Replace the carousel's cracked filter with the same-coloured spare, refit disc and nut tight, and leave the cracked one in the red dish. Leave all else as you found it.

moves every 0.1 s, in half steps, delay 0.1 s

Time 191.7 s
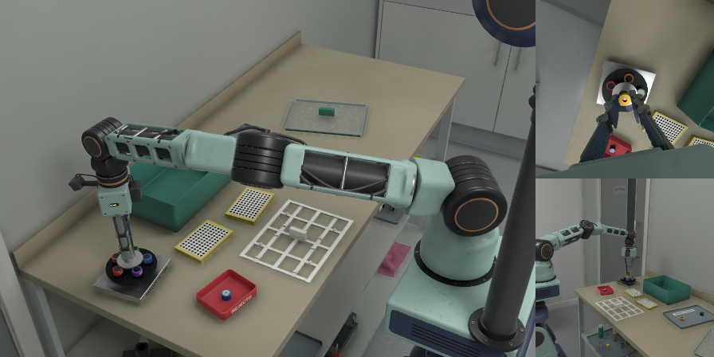C535 R417730515500600499498501600024e493649473

R501504502502522499500
hold
hold
R500500500500500500500
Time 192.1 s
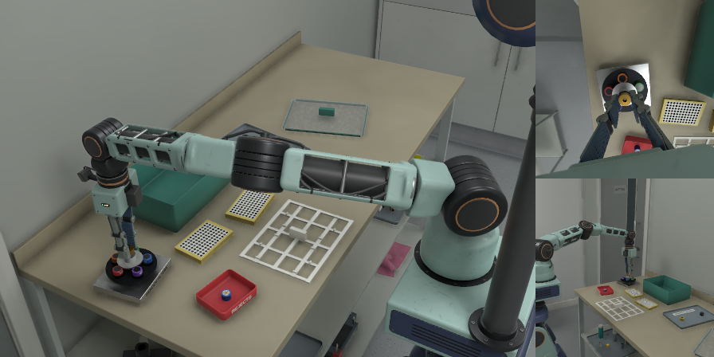C535 R417730515500600500526500596024e493649472

hold
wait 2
R500500500500500500510
R500500500500500500508
hold
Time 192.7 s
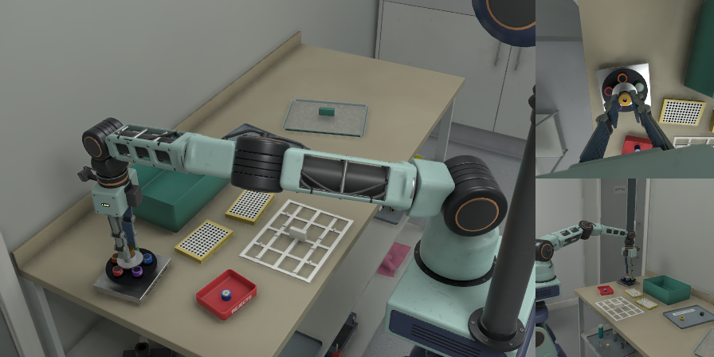C535 R417730515500600500526500596029e493649472

hold
R500500500500496500500
R500502500502460499500
R501502502502414499500
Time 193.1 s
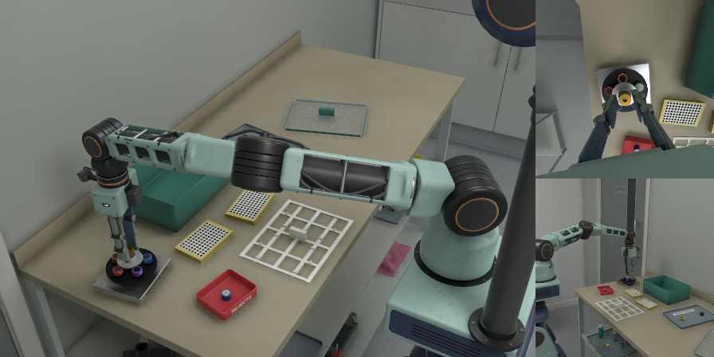C535 R417730515500600500521500598032e493649472

R501500502500390500500
R500500500500384500500
R500498497499382498500e502496506
R499498498500382497500
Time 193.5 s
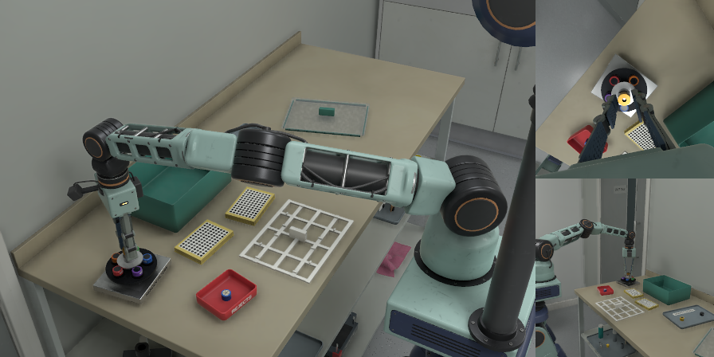C535 R418730515500600500442500582032e494647473

R500500500502384499500
R500498500500382500500
R503498500500382500500
R500500500500382500500
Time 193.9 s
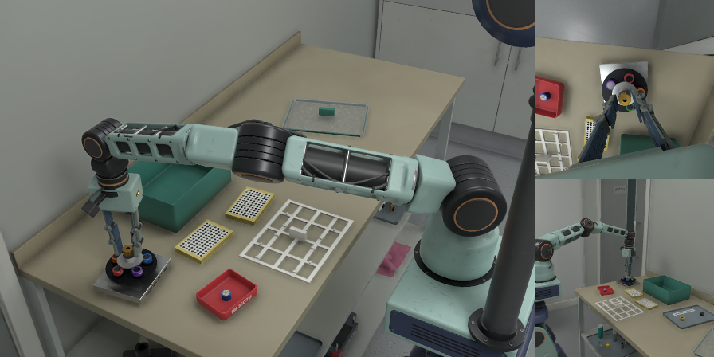C535 R418730515500600500400500506032e494646475

R500500500500382497500e502500509
R498500501502382499500
R500500500500380500500
R500500500499382498500
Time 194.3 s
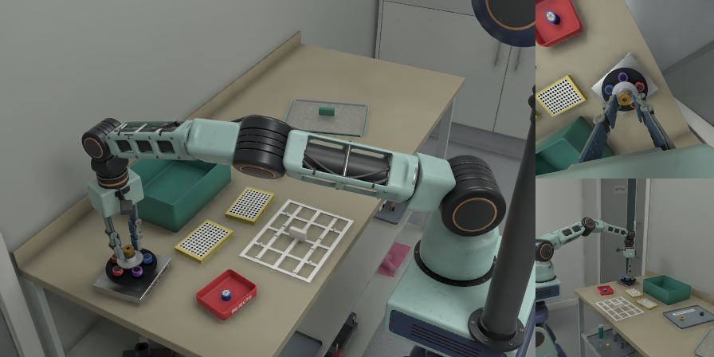C535 R417730515500600500433500426032e495644476

R500500500500382497500
R500502500500384500500e501496504
R502500499500384500500
R502500499500380500500
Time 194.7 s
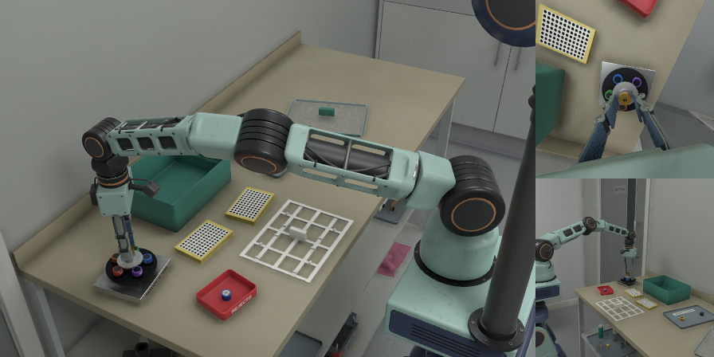C535 R418730515500600500517500401032e495642479

R500498500500382500500
R498500501502382499500
R500500500502382499500
R500502500500386500488
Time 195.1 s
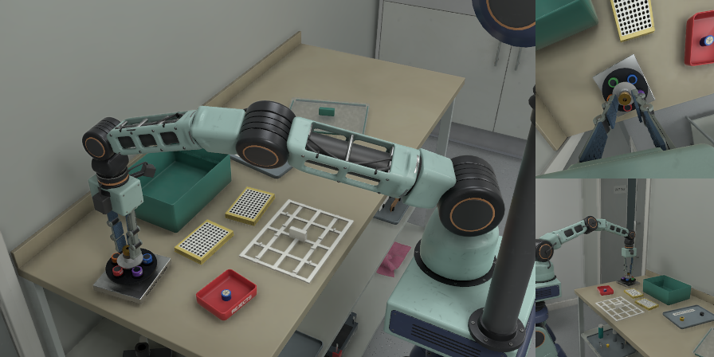C535 R418730515500600500588500452032e496641481

R500500500500422500500
R500500500500470500500
hold
hold
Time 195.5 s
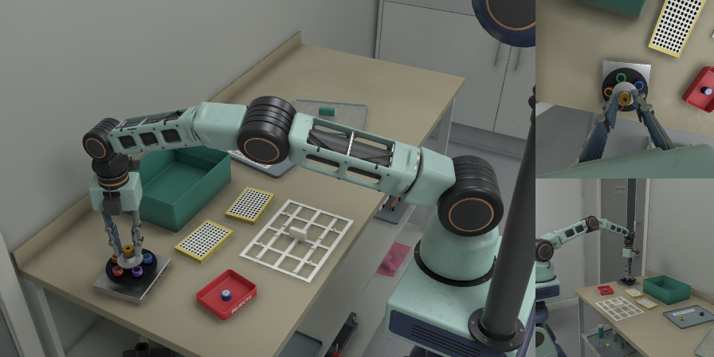C535 R418730515500600500600500496032e497640484

hold
hold
hold
hold
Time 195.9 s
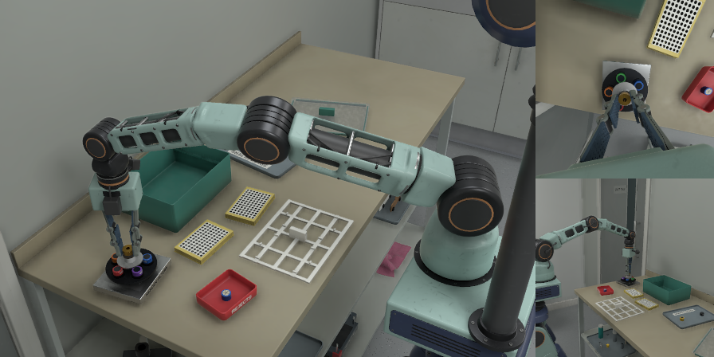C535 R418730515500600500600500496024e497640484

R500498500500500500493
R500498500500504500504
R500500500500540500500e495506488
R500500500500588500500
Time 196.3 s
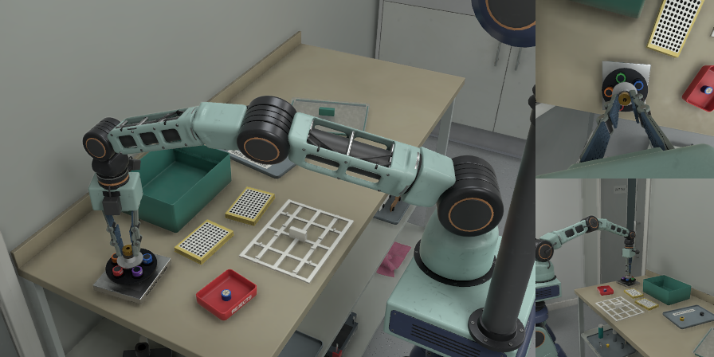C535 R418730515500600500600500490023e497640484

R500500500500612500500
R500500500500616500500
R500500500500616500500
R500500500500618500500
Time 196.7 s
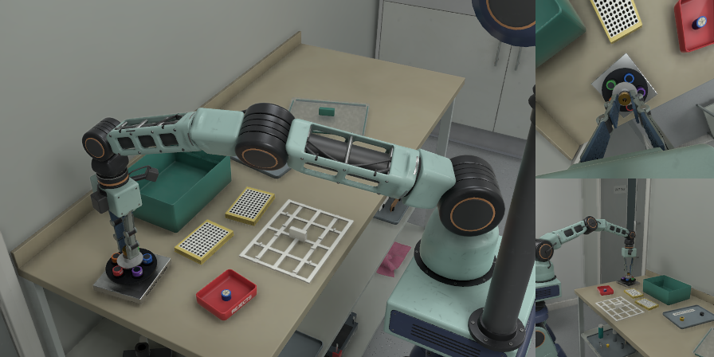C535 R418730515500600500551500414023e496642480

R500500500500620500500
R500500500501618502500e496506483
R500500500501616502500
R500498500501618502500
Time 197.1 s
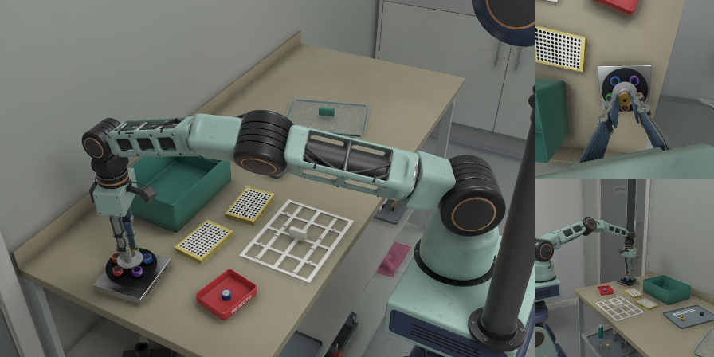C535 R418730515500600500475500403023e495643478

R500498500500618500500
R500498500500620500500
R500498500501618502500e497508484
R500498500501618502500
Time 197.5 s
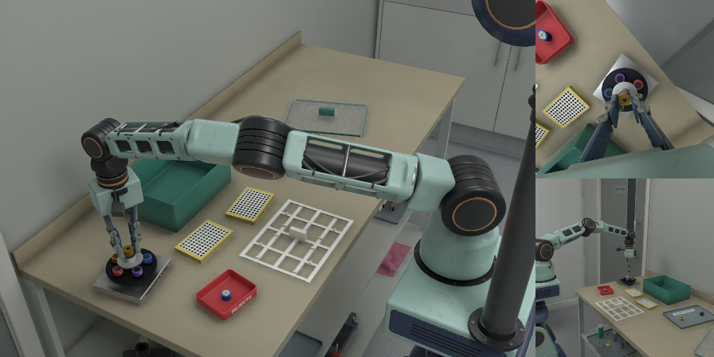C535 R418730515501600500405500470023e494645476

R500498500501618502500
R500498500500618503500
R500498500500618503500
R500498500501620502500e498508486
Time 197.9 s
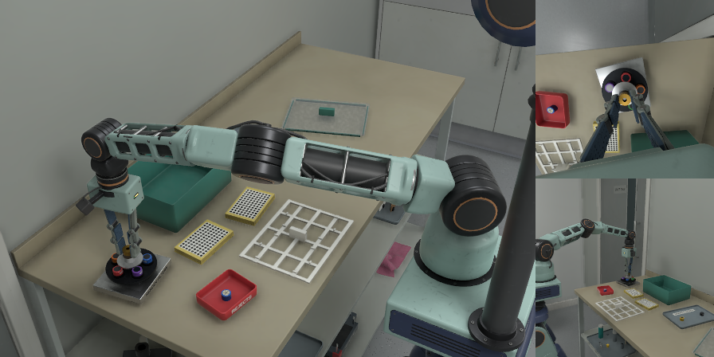C535 R418730515500600499411501546023e494646475

R500498500501618502500
R500498500501618502500
R500498500501618502500
R500498500501616502500
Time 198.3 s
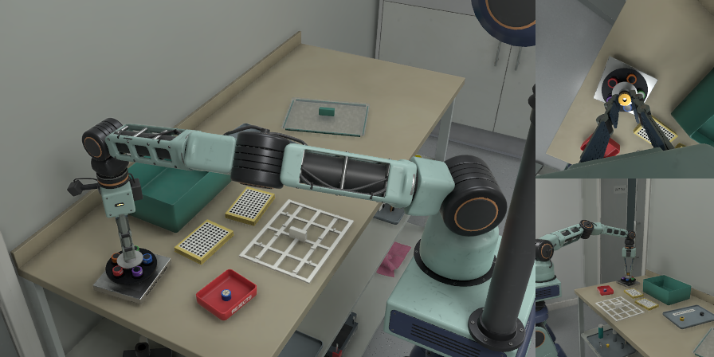C535 R418731515500600499493501600023e494648473

R500498500501578502500
hold
R500498500502506499500
hold
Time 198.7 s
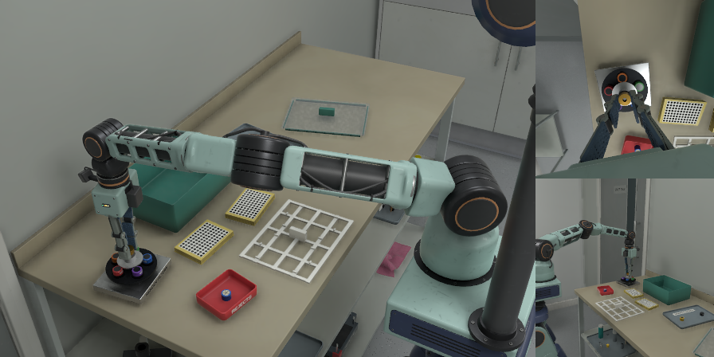C535 R418731515500600500527500596023e493648472

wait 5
R500496500
hold
hold
R500496500500500500510
R500496500500500500508
hold
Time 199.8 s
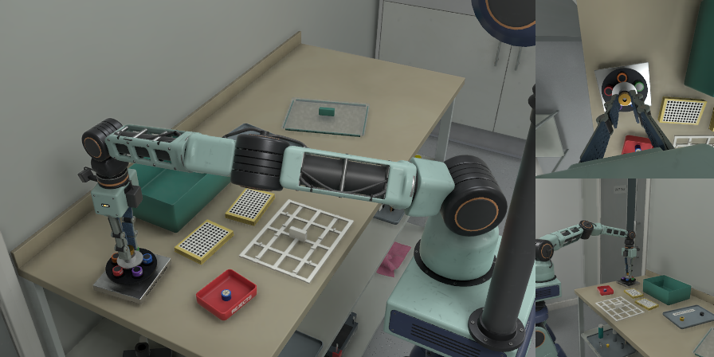C535 R418731515500600499527501596025e493649473

hold
R502502499500480500500e499504493
R501502502500434500500
R500502500502398499500
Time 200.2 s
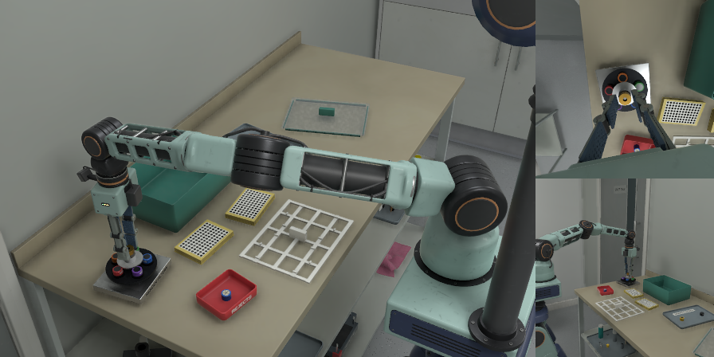C535 R418730515500600500514500599032e493649472

R500500500502386499500
R500500500500382500500
R500500500500382500500
R500500500499382498500e502498506
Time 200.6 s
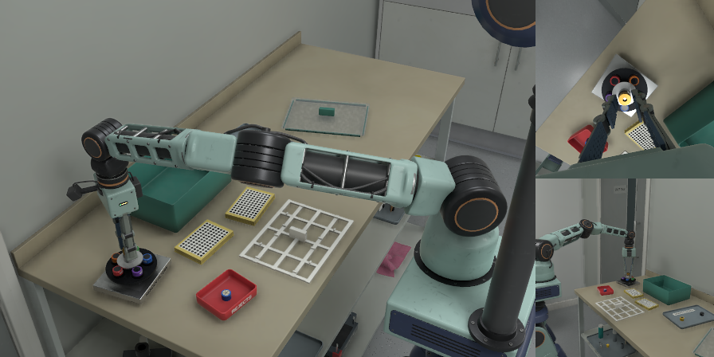C535 R418730515500600500443500582032e494647473

R500500500499384498500
R500500500502382499500
R500500500500380500500
R500500500500380500500
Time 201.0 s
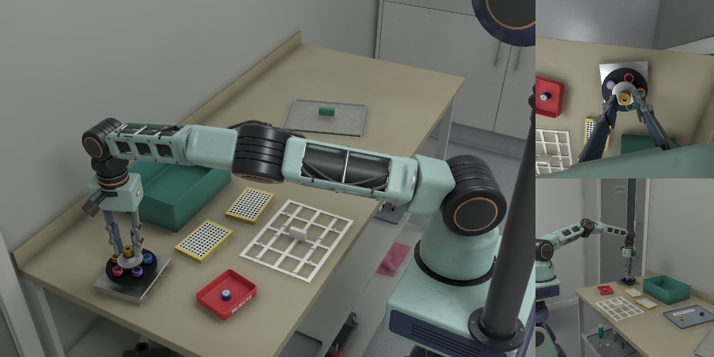C535 R418730515500600500400500506032e494645475

R501500502502384499500
R500500500502382499500e502496506
R500498500499382498500
R500500500499382498500
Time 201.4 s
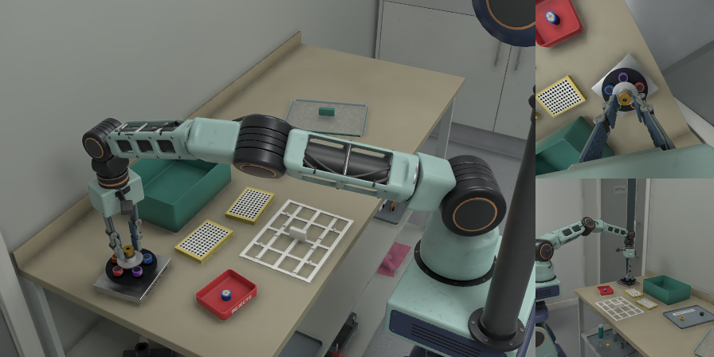C535 R418730515500600500433500426032e495643476

R500500500500382500500
R500500500502382499500
R500500500502382499500e501496504
R500500500500382500500
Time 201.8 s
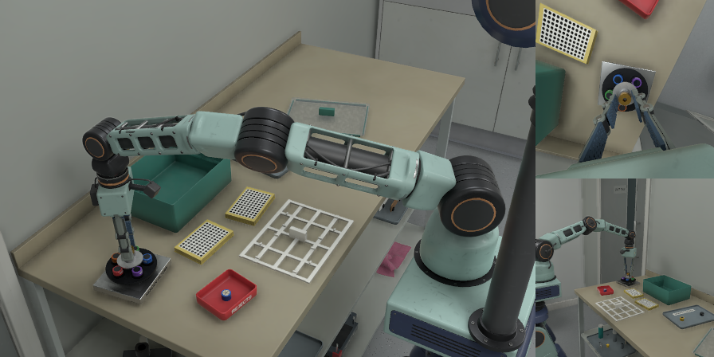C535 R418730515500600500517500401032e496642479

R500500500500382500500
R500498500500382500500
R500500500500382500500
R500502500502402499488
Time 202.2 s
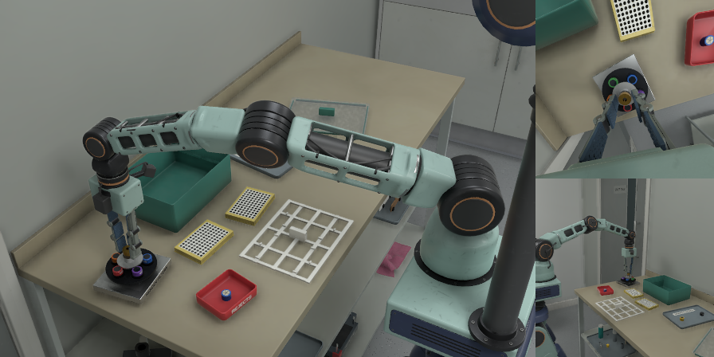C535 R418730515500600500588500452032e496640482

R500500500502446499500
R500500497500484500500
R500500500
hold
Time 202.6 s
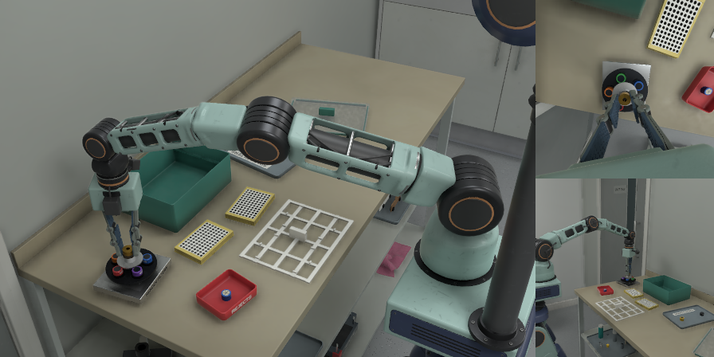C535 R418730515500600500600500496024e497640483

R500500500500500500494
R500500500500518500500
R500500500500564500500e497508487
R500500500500602500500
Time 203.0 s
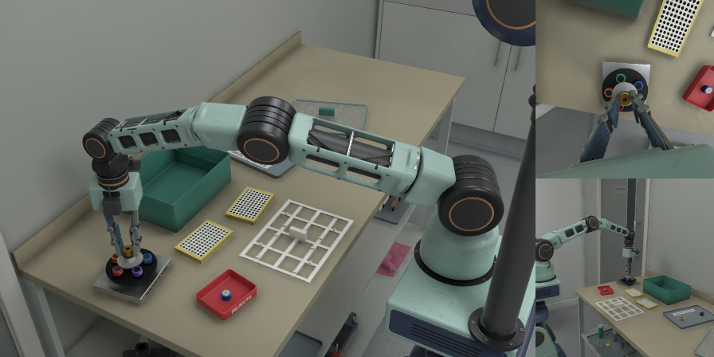C535 R418730515500600500600500490023e497640483

R500500500500616500500
R500500500498618501500
R500500500500618503500
R500500500501618502500
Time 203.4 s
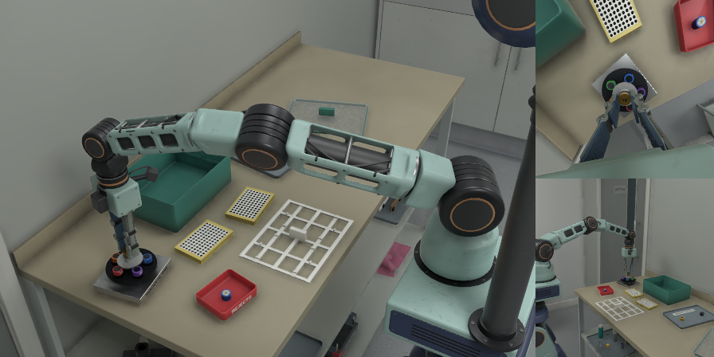C535 R418730515500600500560500420023e496642481

R500500500500618500500e495510485
R500500500500618500500
R500500500500618500500
R500500500500620500500
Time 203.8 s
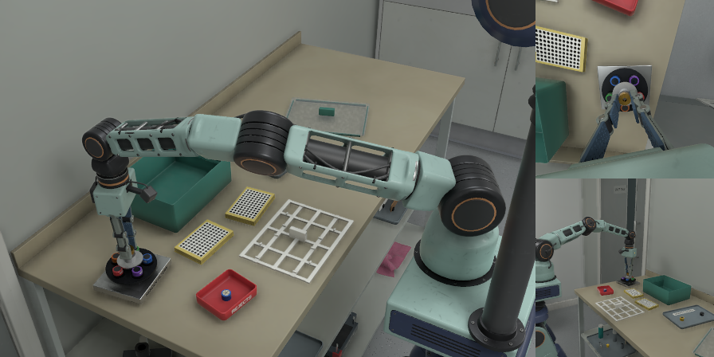C535 R418730515500600500475500403023e495643478

R500500500501618502500
R500500500501616502500e497506484
R500500500500618500500
R500500500500620500500
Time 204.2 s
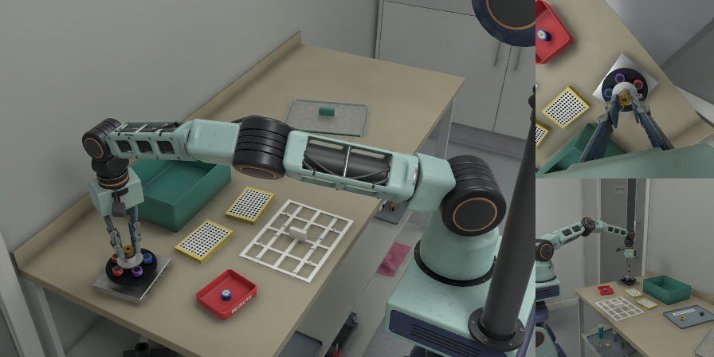C535 R418730515500600500409500459023e495645476

R500500500501620502500
R500500500501618502500e497508487
R500500500500618503500
R500500500500616503500
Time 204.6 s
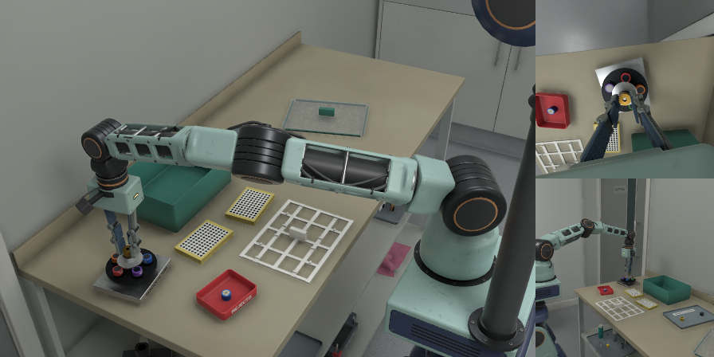C535 R417730515501600500412501547023e494647474

R500500500501618502500
R500500500501618502500e497510487
R500500500501620502500
R500500500501598502500
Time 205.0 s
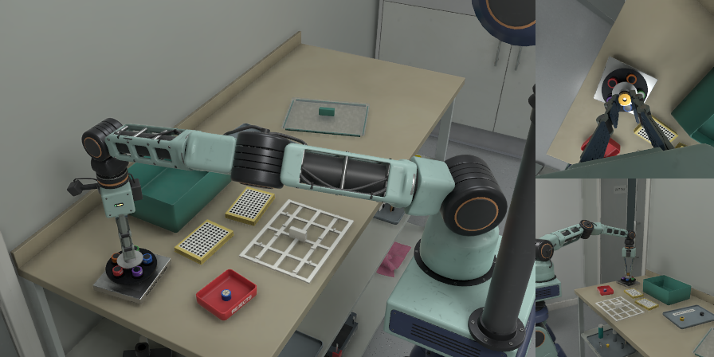C535 R417731515500600499482501598023e494648473

R500500500500552500500
hold
hold
hold
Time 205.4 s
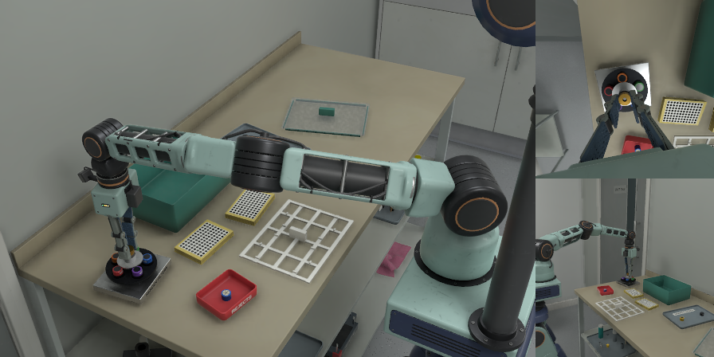C535 R417731515500600500527500596023e493649472

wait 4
R500500500500500500510
R500500500500500500508
hold
hold
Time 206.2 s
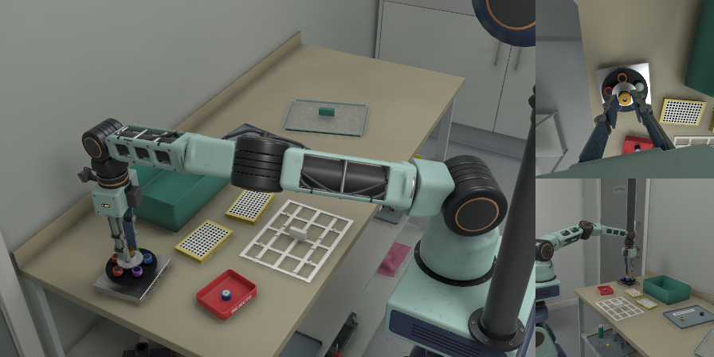C535 R417731515500600500527500596033e493649472

R500502500500482500500
R500502500500436500500
R500500500502398499500
R501498502502384499500e501494502
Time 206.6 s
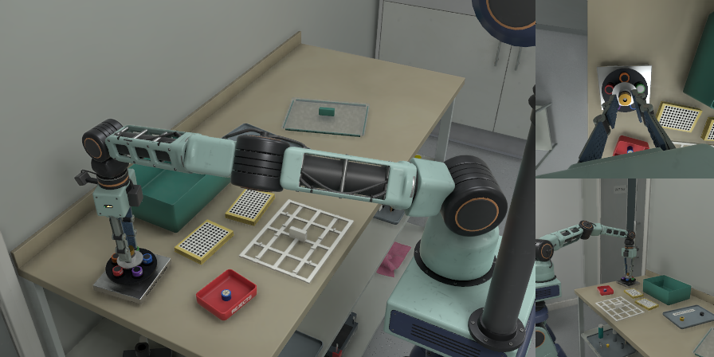C535 R417731515500600499506501600031e493649472

R500498500500382500500
R499500498500380500500
R500500500500382500500
R500500500500382497500e502498509
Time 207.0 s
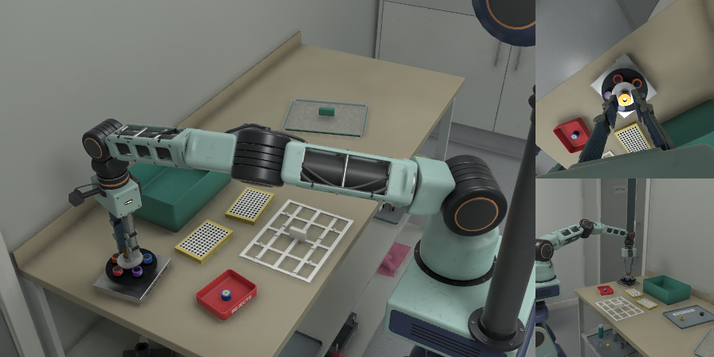C535 R417731515500600500419500558031e494646474

R501500502500382497500
R500502500500382500500
R500500500500382500500
R500498500500382500500e501496504
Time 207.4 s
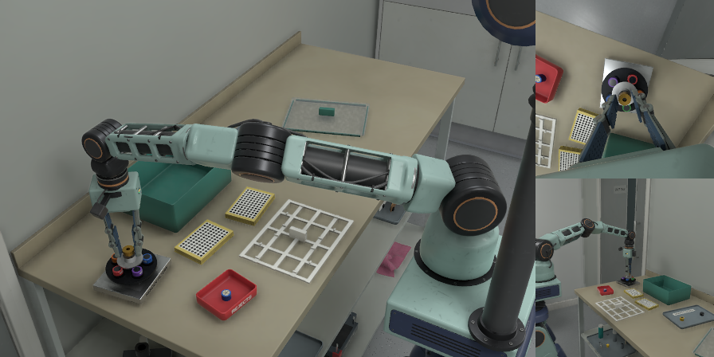C535 R417731515500600500401500484031e494645475

R500500500502382499500
R502502499502382499500
R500500500499382498500
R501498502499382498500
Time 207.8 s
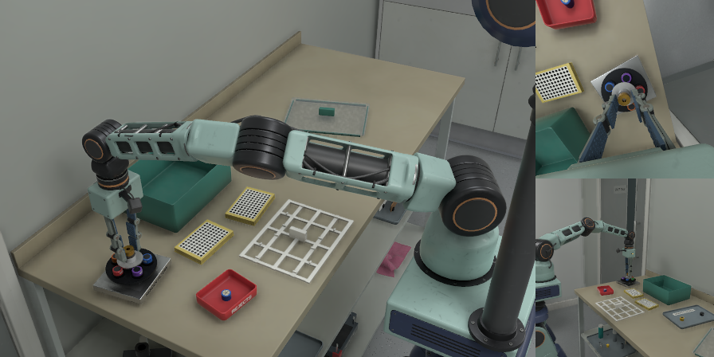C535 R417731514500600500451500413031e495644476

R500500500500382500500
R500500500502382499500
R500500500502382499500
R500500500500384500500e502494506
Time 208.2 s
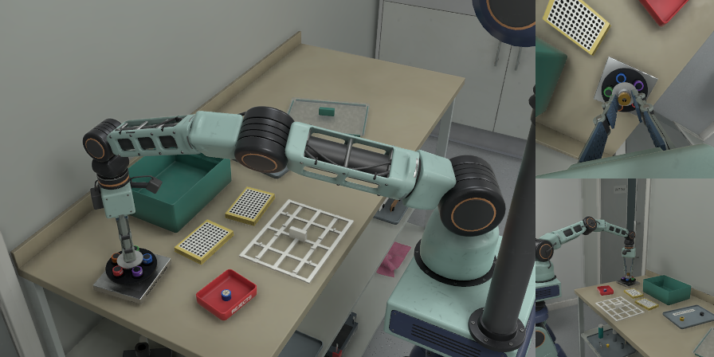C535 R418731515500600500549500413031e496642481

R500498500500384500500
R499500498500382500500
R500500500500400500488
R501500502500446500500
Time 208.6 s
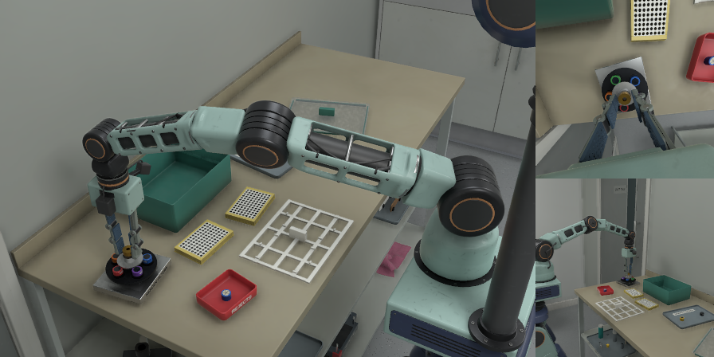C535 R417731514500600500596500472031e497641482

R500500500
hold
hold
R500500500500500500493
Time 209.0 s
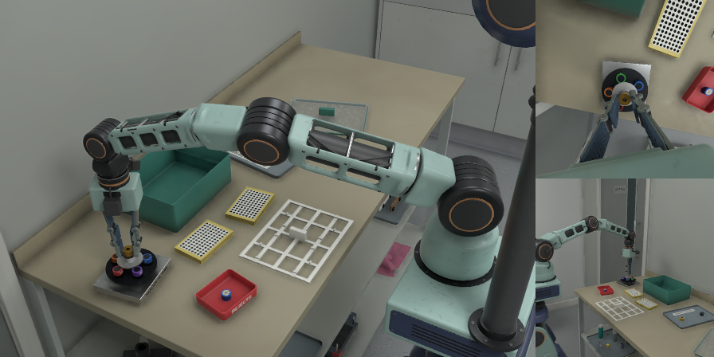C535 R418731515500600500600500496024e497640483

R500500500500518500504
R500500500500564500500
R500500500500602500500
R500500500500618500500
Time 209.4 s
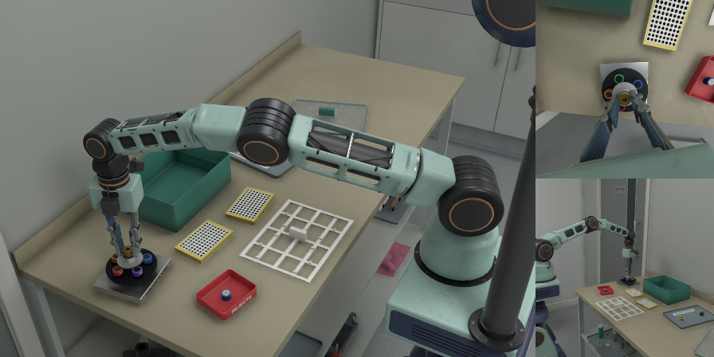C535 R418731515500600500597500475024e497640482

R500500500500618500500e494510481
R500500500500618500500
R500500500500618500500
R500500500500618500500
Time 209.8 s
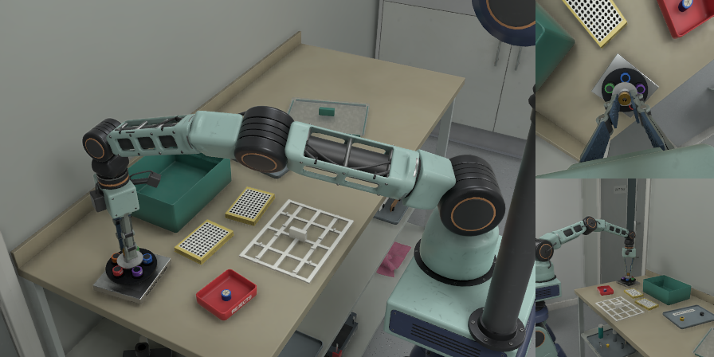C535 R418731515500600500540500409024e496642479

R500500500500620500500
R500500500501618502500
R500500500501618502500e497508484
R500500500500616500500
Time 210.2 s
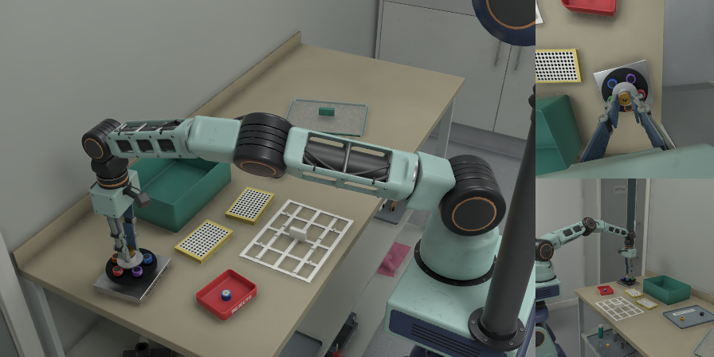C535 R418731515500600500444500417024e495644477

R500500500500618500500
R500500500500618503500
R500500500501618502500
R500500500501618502500e497508487
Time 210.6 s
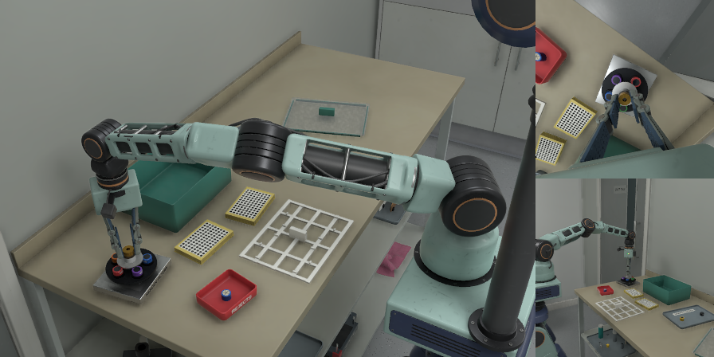C535 R418731515500600500402500481024e494645476

R500500500500618503500
R500500500500618503500
R500500500501618502500
R500500500501620502500e497510487
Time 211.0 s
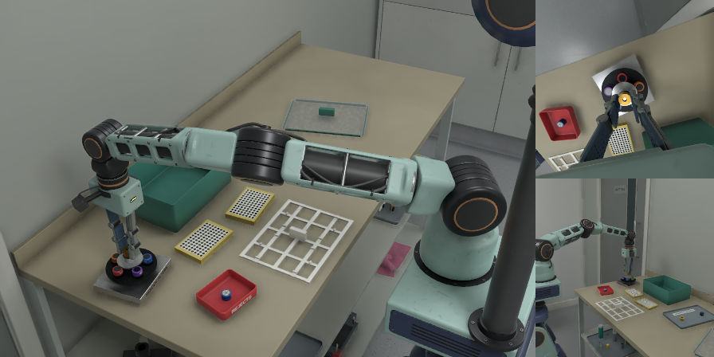C535 R418731515500600500424500565024e494647474

R500500500501618502500
R500500500501618502500
R500500500501600502500
R500500500500554500500
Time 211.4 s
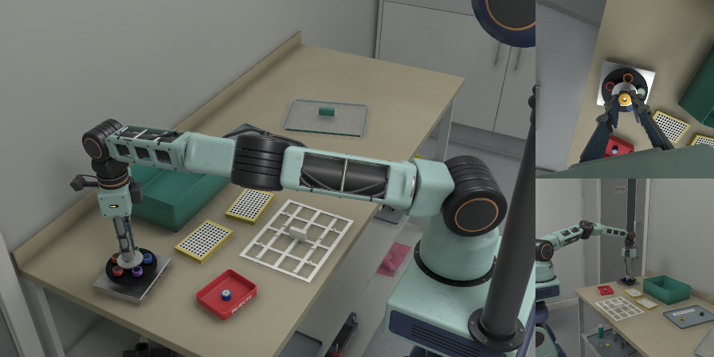C535 R418731515500600500513500599024e493649472

R500500500500514500500
hold
hold
R500500500500500500510
